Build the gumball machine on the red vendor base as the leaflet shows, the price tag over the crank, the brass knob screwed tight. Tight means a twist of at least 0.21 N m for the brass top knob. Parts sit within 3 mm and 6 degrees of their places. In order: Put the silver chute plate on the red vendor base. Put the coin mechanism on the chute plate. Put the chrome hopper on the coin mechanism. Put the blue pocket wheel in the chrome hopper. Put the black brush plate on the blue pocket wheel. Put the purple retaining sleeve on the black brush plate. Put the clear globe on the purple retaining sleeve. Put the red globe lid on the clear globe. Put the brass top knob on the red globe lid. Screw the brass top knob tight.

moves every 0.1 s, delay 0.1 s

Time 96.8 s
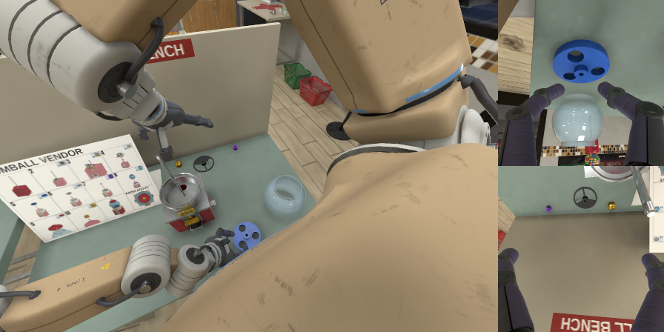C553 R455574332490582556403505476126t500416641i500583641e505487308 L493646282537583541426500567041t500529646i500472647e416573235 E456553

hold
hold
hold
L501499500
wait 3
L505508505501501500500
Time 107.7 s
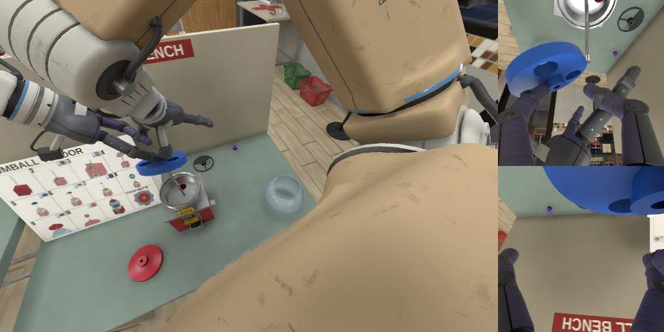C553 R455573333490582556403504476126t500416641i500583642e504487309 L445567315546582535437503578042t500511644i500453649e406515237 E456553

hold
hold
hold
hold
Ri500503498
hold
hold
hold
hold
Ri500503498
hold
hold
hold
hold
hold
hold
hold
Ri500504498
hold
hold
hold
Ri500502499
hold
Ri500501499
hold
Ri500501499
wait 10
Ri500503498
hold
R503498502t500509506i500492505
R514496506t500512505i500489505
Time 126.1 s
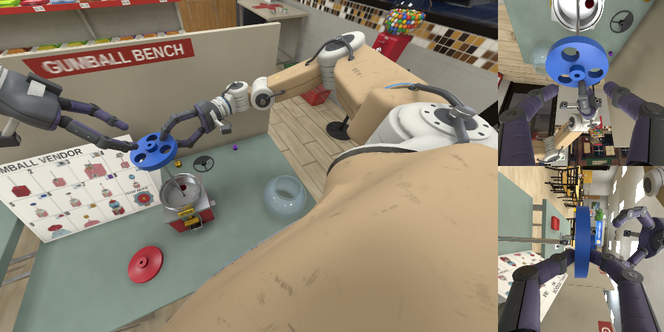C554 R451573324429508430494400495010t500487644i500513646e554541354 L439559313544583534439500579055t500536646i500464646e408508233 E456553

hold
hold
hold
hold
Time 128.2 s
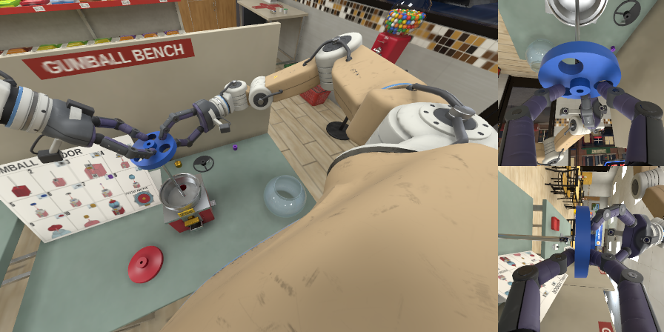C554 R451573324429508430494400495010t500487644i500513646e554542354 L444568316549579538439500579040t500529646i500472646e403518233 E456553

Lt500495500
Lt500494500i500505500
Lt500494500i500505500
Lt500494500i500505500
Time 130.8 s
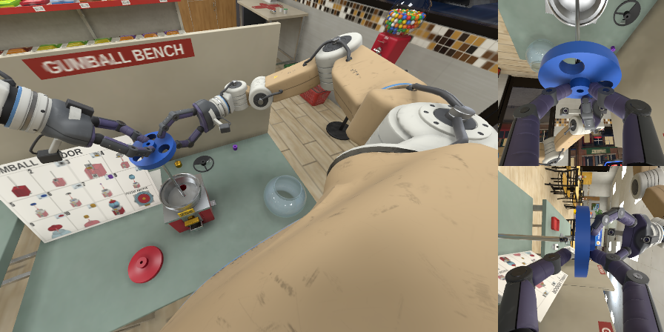C554 R451573324429508430494400495031t500475645i500523647e554542354 L444568316549579538439500579018t500517646i500482646e403518233 E456553

hold
hold
R502498499t500494500i500506500
R509497507t500492500i500508500
R518497515501500500500t500495500i500505500
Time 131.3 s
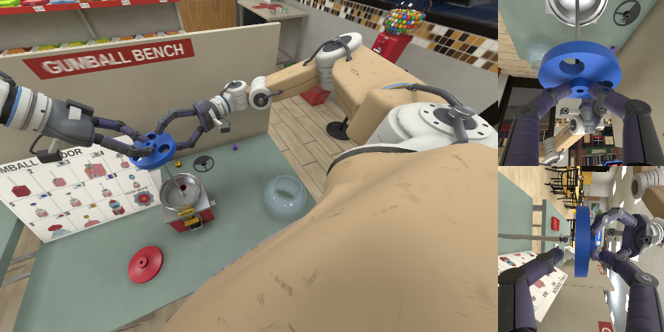C554 R452573324429508430494400495046t500469646i500531647e554542354 L444568316549579538439500579018t500517646i500482646e403518233 E456553

R523496521502499500500t500488500i500512500
R524496520503498500500
R522498513508497501500e507489499
R519500507514495501500
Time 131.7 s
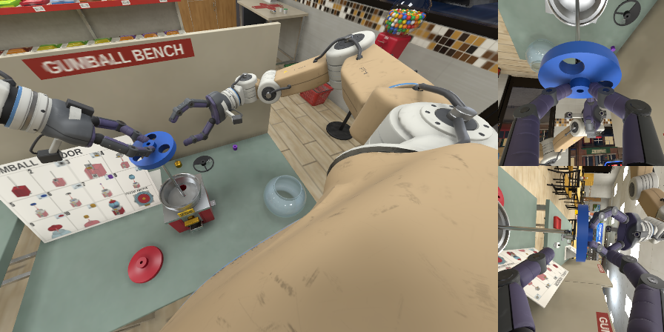C554 R460572332430509429494400493070t500456646i500542647e560540353 L444568316549579538439500579018t500517646i500482646e403518233 E456553

R515501502517494501500
R513502500517493501500e502484498
R513502499518493501500e503484498
R514501499518493501500e502483498
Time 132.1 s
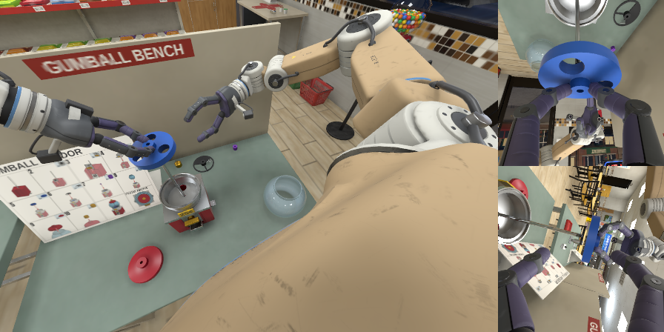C554 R467574335435524428498404471076t500453646i500546647e563532353 L443568315549579538439500579018t500517646i500482646e403518233 E456553

R514501499518493501500e503482497
R514502499519493501500e502484497
R514502498519493501500e504487497
R514501498518493501500e503489497 L500498498
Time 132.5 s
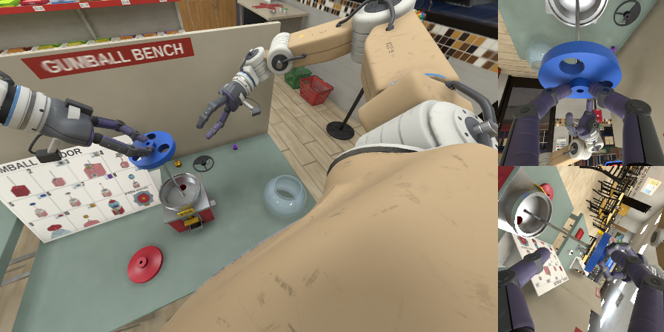C554 R474576336441541431504416446076t500453646i500546647e566525351 L444568315549579538439500579018t500517646i500482646e403518233 E456553

R514501499518493501500e503490497
R513501499519493501500e503491497
R514502498519492500500e504494498
R514502498518493500500e505498498
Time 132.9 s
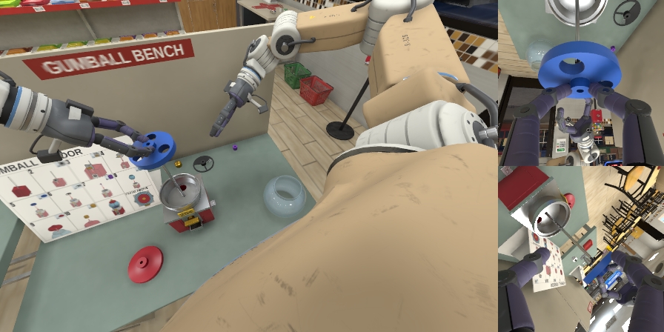C554 R480578336446558439512433427076t500453646i500546647e570521349 L443568316549579538439500579018t500517646i500482646e403518233 E456553

R513502498518493501500e505497497
R514502498518493501500e507498497
R514502498518493501500e507496496
R514502498518493501500
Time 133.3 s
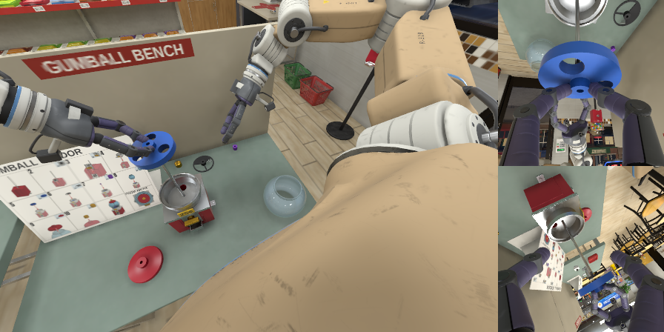C554 R486580336451572451522455413076t500453646i500546647e574521348 L443568316549579538439500579018t500517646i500482646e403518233 E456553

R513502498518494501500
R514503498518494501500
R513503499517493501500
R512502499516494500500
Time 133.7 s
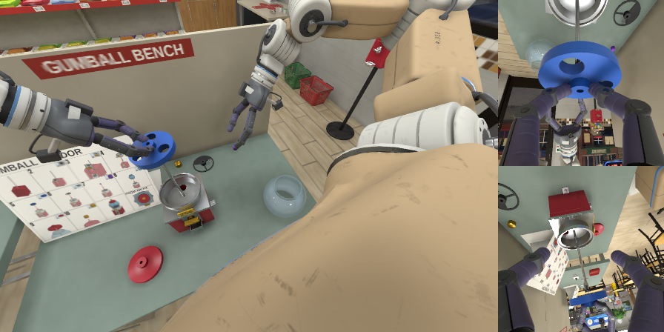C554 R492582337453582467531480407076t500453646i500546647e580520345 L443568316549579538439500579018t500517646i500482646e403518233 E456553

R510501498514495500500
R508500497510496501500
R504500498
hold
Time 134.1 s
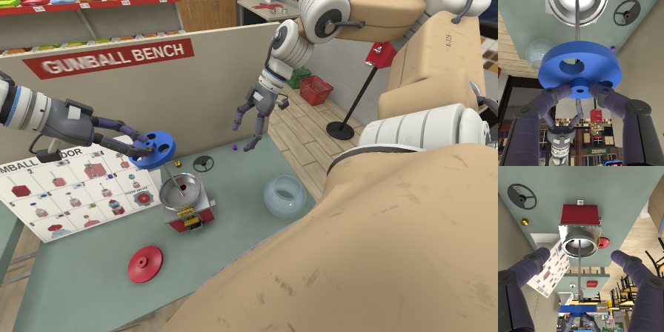C554 R496583337453586480538500408076t500453646i500546647e584521344 L443568316549579538439500579018t500517646i500482646e403518233 E456553

hold
hold
L501501497498499503500
L501504496496498506500
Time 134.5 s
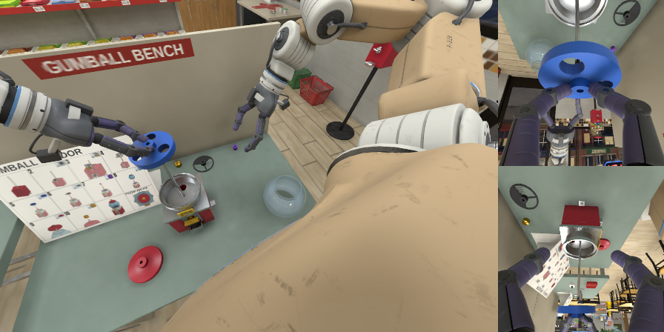C554 R497583337453586481539500408076t500453646i500546647e584521344 L443568316549579538439500579018t500517646i500482646e403518233 E456553

L502506497496498505500
L501507497497498503500
L500507497
L500509497
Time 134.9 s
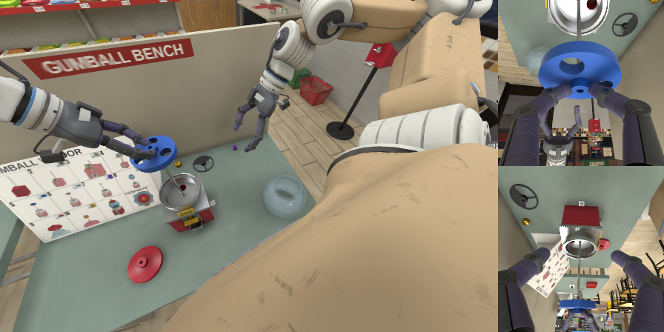C554 R497583337453586481539500408076t500453646i500546647e584521344 L443571315543584535437500578018t500517646i500482646e406516236 E456553

R500498498 L500515498
L500522498
L500530498
L499537498
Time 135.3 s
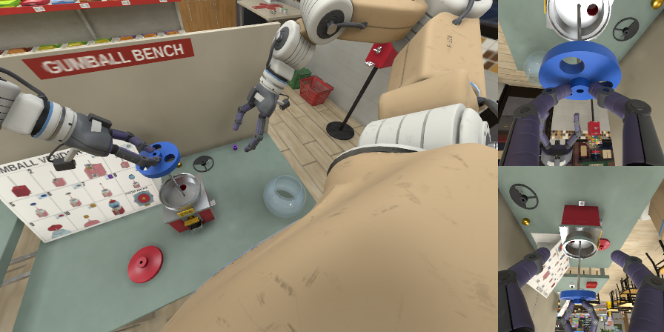C554 R497583337453586481539500408076t500453646i500546647e584521344 L444578315542584534437500577018t500517646i500482646e405520236 E456553

L499540497
L499540497e497523502
L499540498e499521503
L499541498
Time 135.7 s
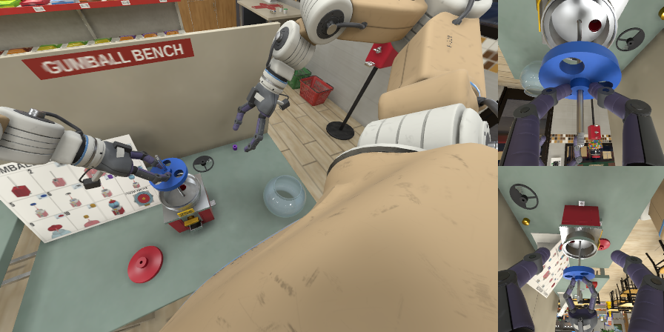C554 R496583337453586481539500408076t500453646i500546647e584521344 L444596315542584534437500578018t500516646i500481646e403531236 E456553

L499542498
L499539498
L499537498
L499532498
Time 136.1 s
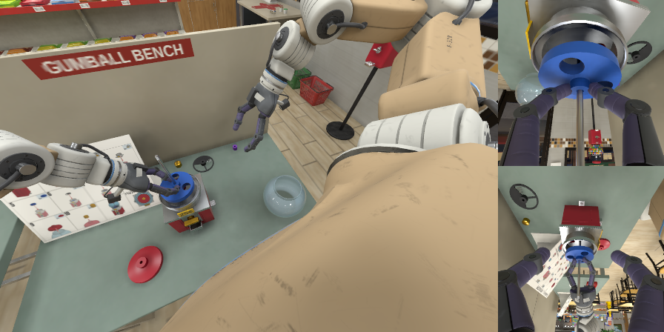C554 R496583337453586481539500408076t500453646i500546647e584521344 L443613315543584534437500578018t500517646i500481646e404541237 E456553

L499522498
L499513498
L499509498
L499507498
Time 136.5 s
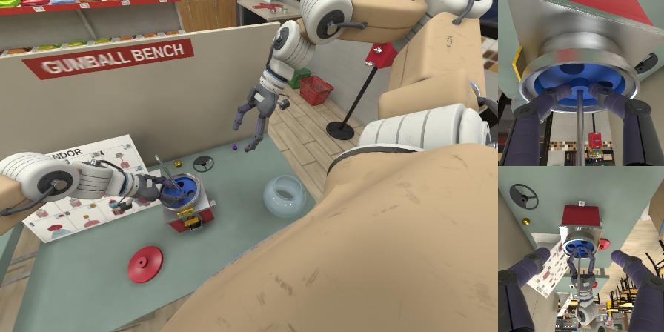C554 R497583337453586481539500408076t500453646i500546647e584521344 L444624315543584534437500578018t500516646i500481646e405548238 E456553

L499504498
hold
hold
L499501498
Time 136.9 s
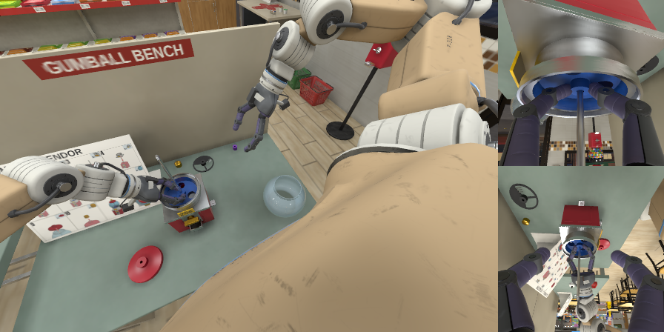C554 R496583338453586481539500408076t500453646i500546647e583521344 L443626316543583535437500578018t500517646i500482646e406549239 E456553

L499499498t500490496i500515495
L500499498500500501500t500497499i500505499
Lt500501500i500499500
Lt500503500i500497500
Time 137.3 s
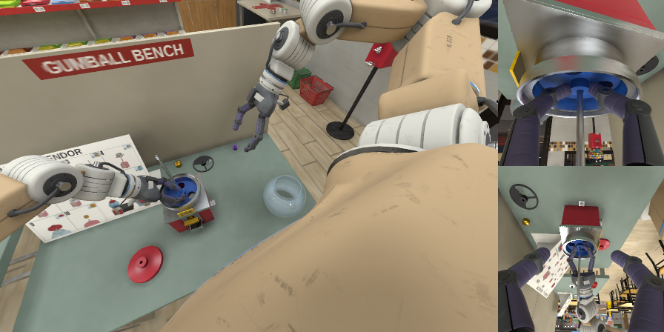C554 R496583338454586481539500408076t500453646i500546647e584521344 L444625315542584535437500577019t500517646i500481646e406548238 E456553

Lt500505500i500495500
Lt500510500i500492500
Lt500508500i500490501
Lt500504500i500490501
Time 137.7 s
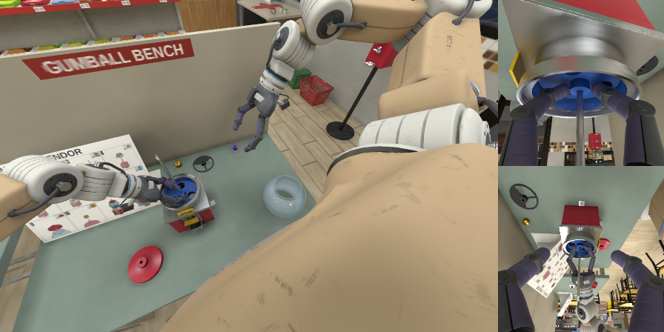C554 R497583338453586481539500408076t500453646i500546647e584521344 L444626315542584535437500577028t500523646i500479645e406548238 E456553

L499498497i500491501
L496493494i500492501
L492487491i500494501
L488483489i500502501
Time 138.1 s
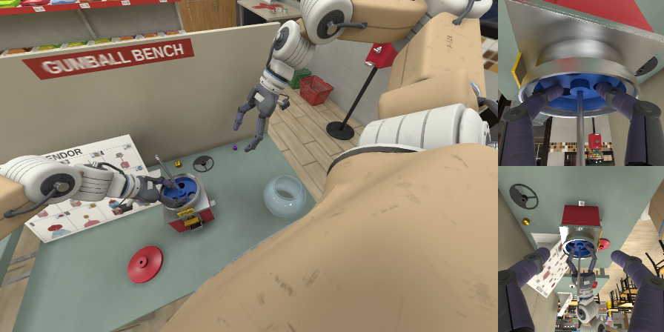C554 R497583337453586481539500408076t500453646i500546647e584521344 L443625314542584534437500577041t500527646i500469646e405548237 E456553

L487482488i500506500
L488484488
L492488491
L495492495
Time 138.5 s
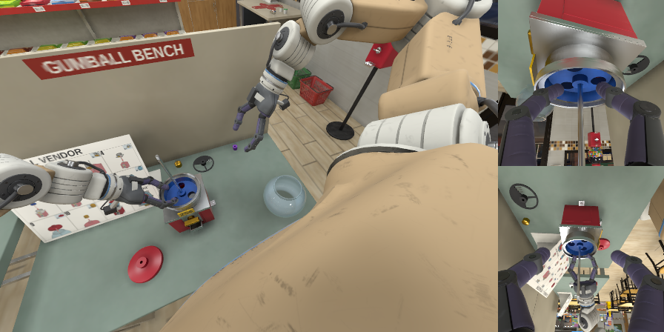C554 R497583337453586481539500408076t500453646i500546647e584521344 L438618310542584535437500577039t500527646i500472647e399544233 E456553

L499497497
hold
hold
R494507502501504500500t500512500i500488500 L493491491t500512500i500488500
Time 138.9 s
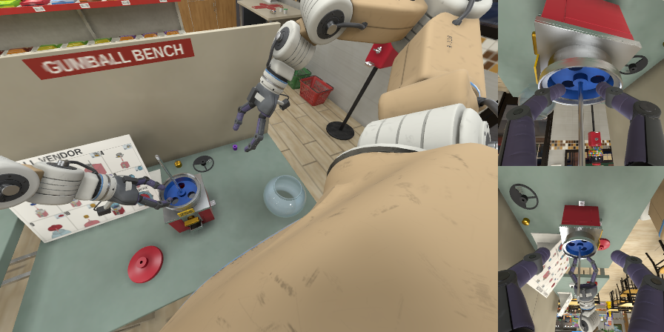C554 R497583338453586481539500408076t500453646i500546647e584521344 L436617309542584535437500577037t500527646i500473647e398543232 E456553

R488517508501508499500 L484482483500499501500t500520500i500481500
R481525513500511499500t500512500i500488500 L476475476499499501500
R476531517500514500500t500502500i500497500 L471471472499499500500
R474535519500516501500t500510498i500486497 L469467469499499500500
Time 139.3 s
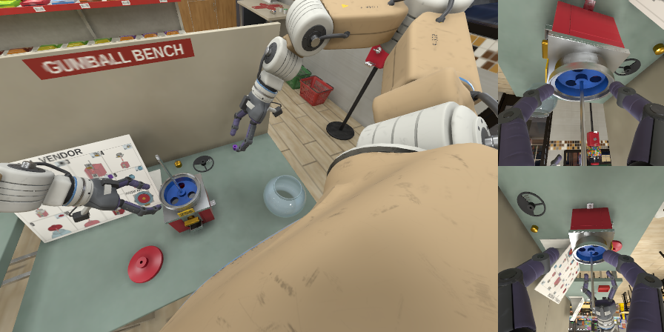C554 R491592342453587487527500404052t500466646i500534647e579521346 L429609302541585535436499577072t500545646i500457647e393539226 E456553

R474537519500517501500t500503499i500496499 L469467468498499501500
R474537520501518500500t500512498i500484497 L470467468498499501500
R473536520501517500500t500499501i500502501 L470467469498499501500
R473537519501517501500t500506500i500491499 L470468469498499500500
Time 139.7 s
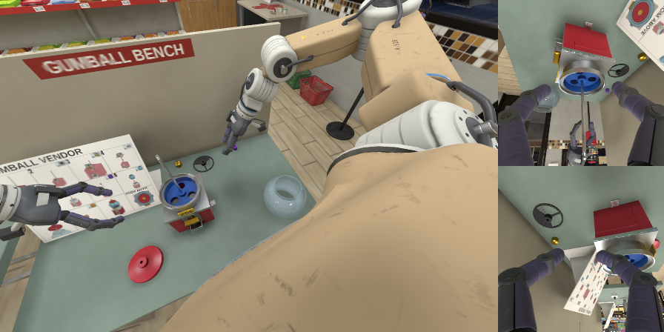C554 R479608352451587498503499400034t500474645i500524645e566524351 L416596289538586534434499575076t500547646i500454647e385531212 E456553

R473537519501517501500t500496502i500506502 L473470471499499500500
R473538519501517500500 L478475476499499500500
R473537519501517500500t500496501 L484482482
R474537518501517500500 L492491491499500500500e501490496
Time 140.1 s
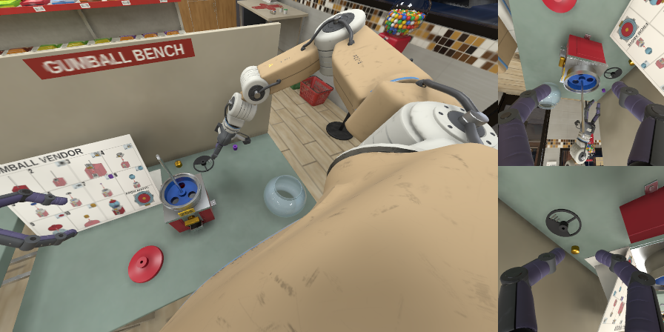C554 R467625361453588510479500402039t500471646i500527646e550533354 L405584279537586534432500574076t500547646i500454647e382524200 E456553

R475537518501517501500 L499496497e501494500
R476537517501516501500
R479532515501514500500
R483525511501512500500
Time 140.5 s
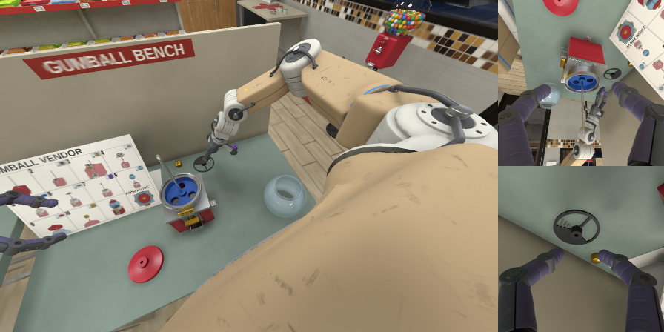C554 R457641369457588521457500410042t500470646i500528647e534544352 L404583278537586534432500574076t500547646i500454647e382522198 E456553

R488517507501509500500
R494508503
hold
hold
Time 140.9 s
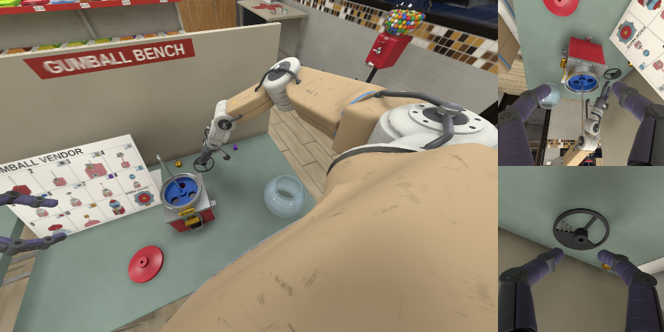C554 R453648372459588525448501415042t500470646i500529647e525552348 L404583278537586534432500574076t500547646i500454647e382521198 E456553

R501499499 L501499499
hold
hold
R501498500 L501499500
hold
